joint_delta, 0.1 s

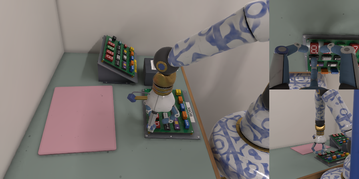R joints -50 27 -62 124 31 47 86, 421 -22 39, 0 -2 -100, -47 -88 2, 35, tips 0 -26 133, 22 13 132, -22 13 133. Torso joints 483. Base. Camera 534 484 594, -5 -78 -63, -100 1 6

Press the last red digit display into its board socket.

R519495510498511502483480t500512500i490494500m510494500 B500500500
